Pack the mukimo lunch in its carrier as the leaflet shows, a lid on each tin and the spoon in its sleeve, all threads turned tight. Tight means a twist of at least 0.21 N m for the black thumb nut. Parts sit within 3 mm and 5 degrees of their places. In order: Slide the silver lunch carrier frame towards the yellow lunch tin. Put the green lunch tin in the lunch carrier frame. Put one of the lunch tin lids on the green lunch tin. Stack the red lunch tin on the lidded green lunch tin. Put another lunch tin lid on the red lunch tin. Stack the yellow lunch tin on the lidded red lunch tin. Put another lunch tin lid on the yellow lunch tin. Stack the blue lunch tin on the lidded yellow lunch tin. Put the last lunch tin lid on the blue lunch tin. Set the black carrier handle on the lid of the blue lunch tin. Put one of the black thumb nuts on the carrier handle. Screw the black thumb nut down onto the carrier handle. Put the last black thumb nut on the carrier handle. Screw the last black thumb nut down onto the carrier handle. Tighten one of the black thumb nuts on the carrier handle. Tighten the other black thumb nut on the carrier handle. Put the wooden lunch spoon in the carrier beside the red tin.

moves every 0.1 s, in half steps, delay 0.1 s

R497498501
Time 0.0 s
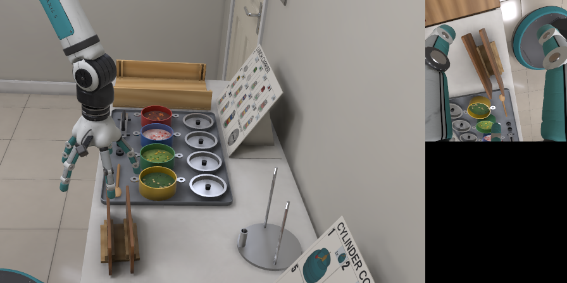C532 R450681490500600500450500587158t500410647i585472647m553573647r447573647l415472647e394537515

B504499500
B514497500
R502500501 B526494500
B535491500
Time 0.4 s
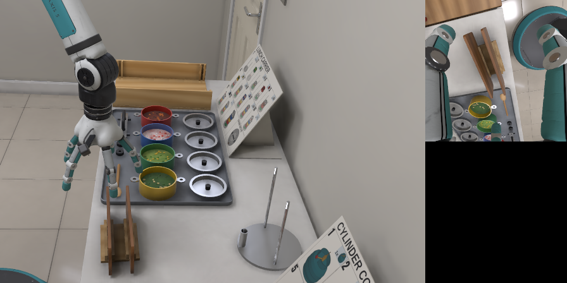C532 R453681490500600500450500587158t500410647i585472647m553573647r447573647l415472647e397537516

B539490500
B536491500
B527494500
B515497501
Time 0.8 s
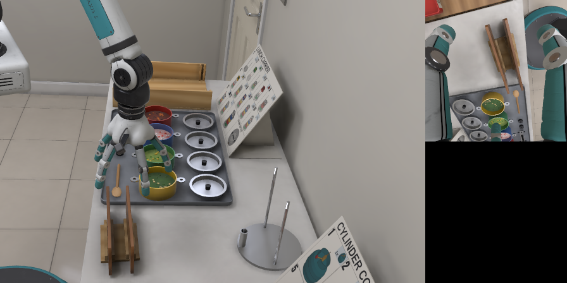C532 R470681495500600500450500587158t500410647i585472647m553573647r447573647l415472647e412537520

hold
hold
hold
hold
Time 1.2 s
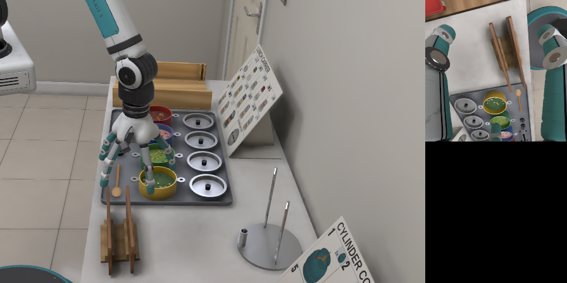C532 R471681496500600500450500587158t500410647i585472647m553573647r447573647l415472647e415537521

hold
hold
hold
hold
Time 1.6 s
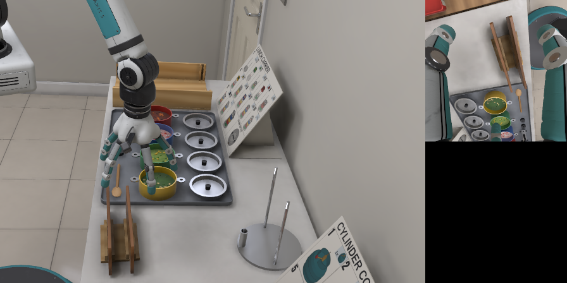C532 R471681496500600500450500587158t500410647i585472647m553573647r447573647l415472647e416537521

R518496506500512500500t500502500i498501500m499498500r501498500l502501500
R541496510500526500500t500505500i495502500m497496500r503496500l505502500
R559496513500538500500t500508500i492503500m495493500r505493500l508503500
R568496514500546500500t500510500i491503500m494492500r506492500l509503500
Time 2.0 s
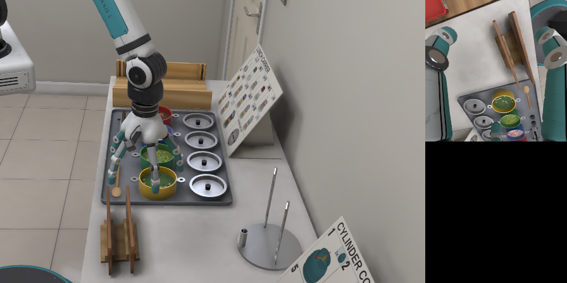C532 R477681497500600500462500592156t500414647i582474647m551569647r450569647l419474647e418538522

R576496516500550500500t500510500i490503500m494492500r506492500l510503500
R582496518500550500500t500507500i490503500m494492500r506492500l510503500
R590498520501550498500t500506500i490503500m494491500r506491500l510503500
R596498521499550497500t500505500i490503500m494491500r506491500l510503500
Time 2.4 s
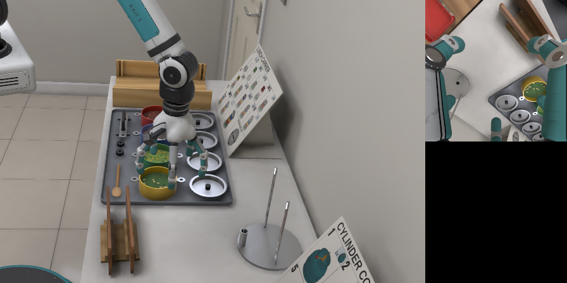C532 R495680501499600500498500600131t500426647i569478647m543559647r457559647l431478647e426544523

R599496520498550499500t500506500i490503500m494491500r506491500l510503500
R601496521500548500500t500507500i490503500m493491500r507491500l510503500
R599496520501548498500t500508500i489503500m493491500r507491500l511503500
R596494521501550498500t500508500i489504500m493491500r507491500l511504500
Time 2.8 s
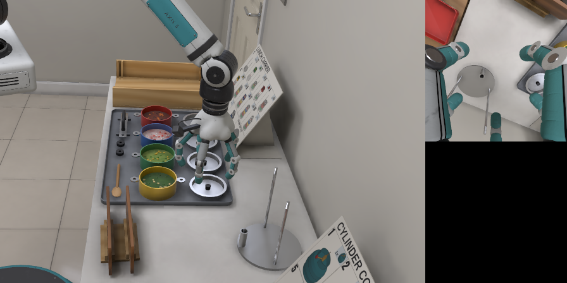C532 R517680505499600500534500594108t500433647i557481647m535548647r465548647l443481647e437555525

R594492522499550497500t500509500i489504500m493491500r507491500l511504500
R588492523499548497500t500509500i489504500m493491500r507491500l511504500
R577492519501540498500t500509500i489504500m493491500r507491500l511504500
R560492516501532498500t500509500i489504500m493490500r507490500l511504500
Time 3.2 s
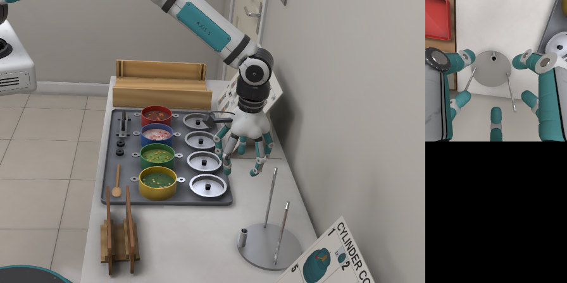C532 R537679510499600500565500576083t500445647i544486647m527538647r473538647l456486647e446569527

R533494507499518497500t500510500i489503500m493490500r507490500l511504500
R510496503t500510500i489503500m494491500r506491500l511503500
Rt500511499i494502499m497495499r503495499l506502499
Rt500511499i495502499m498496499r502496499l505501499
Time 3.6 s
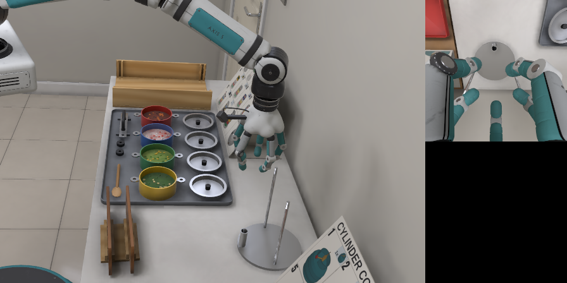C532 R544678511500600500573500568057t500457647i532490647m519527647r481527647l468490647e450577528

R497498501500500500500t500511500
Rt500503499i493502498m495494498r505494498l507502498
Rt500513494i479507490m486482490r514482490l521507490
R496500500t500502500i501500500m500501500r500501500l499500500
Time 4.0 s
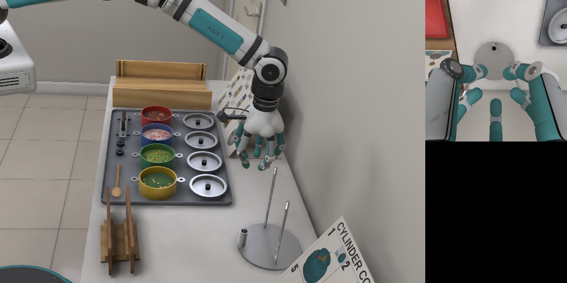C532 R544678511500600500573500568042t500467646i526492645m516522645r484522645l474492645e450577528

R496508500t500504499i498501499m499498499r502498499l502501499e500512500
R497520501t500497503i511496505m507510505r493510505l489496505e500526500
R497532501e500538500
R497540501e502544501
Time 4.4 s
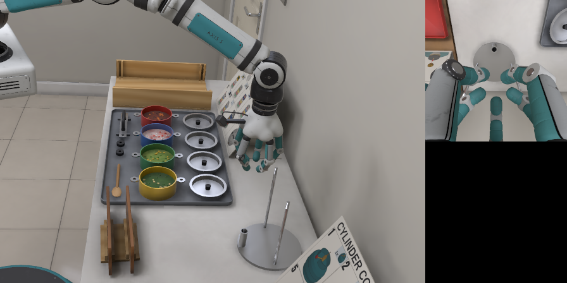C532 R544682511500600500573500568037t500471645i524492645m515521645r485521645l476492645e450580528

R497548501i503499501l497499501e503548499
R497546501e503546499
R497542501e502544501
R497538501e500542500
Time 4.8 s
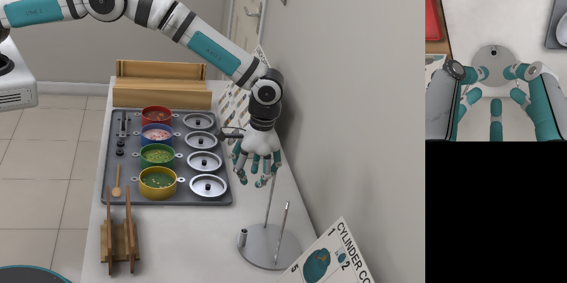C532 R544692511500600500573500568043t500470646i528491646m517524646r483524646l472491646e451589528

R496536502e500542500
R497536501e500542500
R497538501e500544500
R497540501e500544500
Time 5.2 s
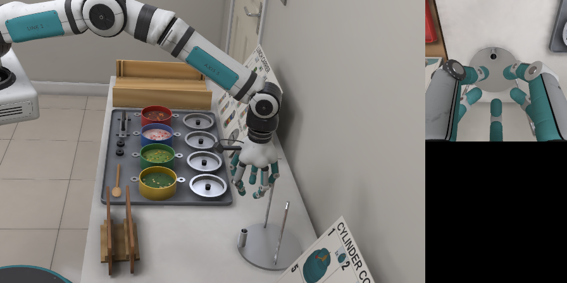C532 R544701511500600500573500568043t500470646i528491646m517524646r483524646l472491646e451598528

R497540501e500544500
R497538501e500544500
R497540501e500546500
R497542501e500546500
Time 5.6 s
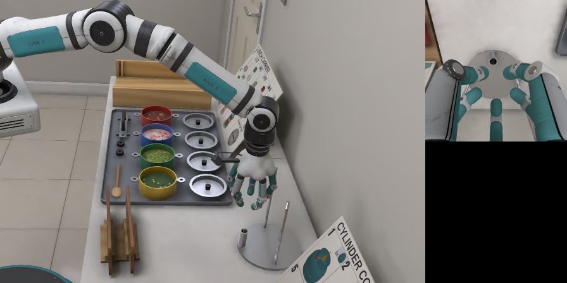C532 R544710511500600500573500568043t500470646i528491646m517524646r483524646l472491646e451607528

R497540501e500544500
R497538501e500544500
R497538501e500544500
R497534501e500542500
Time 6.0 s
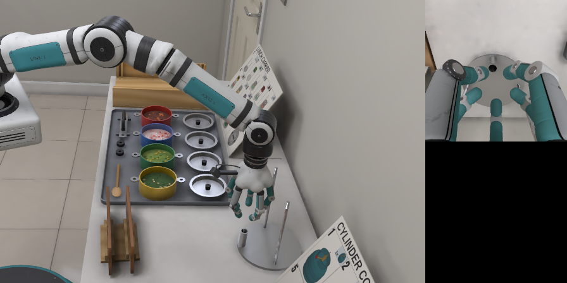C532 R544720511500600500573500568043t500470646i528491646m517524646r483524646l472491646e451617528

R497524501e499534502
R497512501e500522500
hold
hold
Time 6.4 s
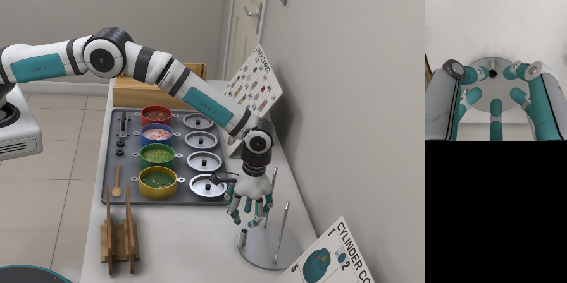C532 R544724511500600500573500568043t500470646i528491646m517524646r483524646l472491646e450623528

hold
hold
hold
R499514495
R500530488500502500500
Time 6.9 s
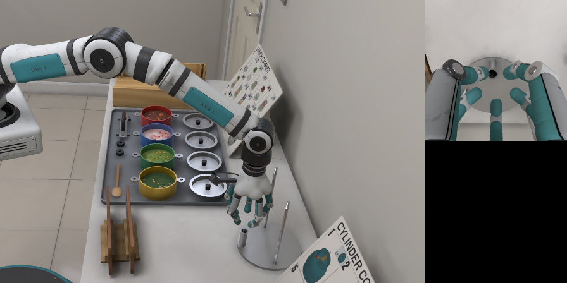C532 R544724511500600500573500568043t500470646i528491646m517524646r483524646l472491646e450623528

R499542490
R499542495
R498538499
R497532501
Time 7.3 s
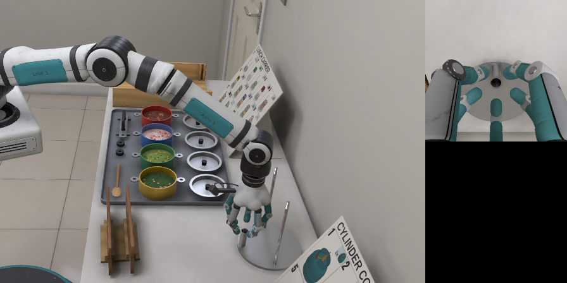C532 R544733510500600500574500568043t500470646i528491646m517524646r483524646l472491646e452629527

R497518501
hold
hold
hold
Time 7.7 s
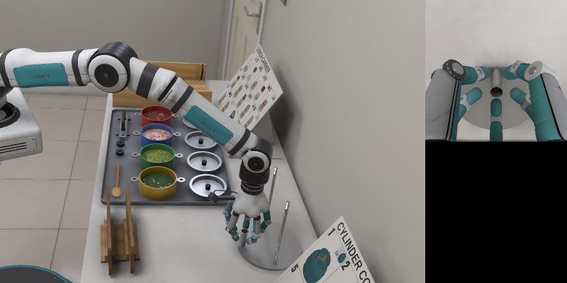C532 R544737510500600500574500568043t500470646i528491646m517524646r483524646l472491646e453632527

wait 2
R497496501
hold
R495496501
hold
R497496501
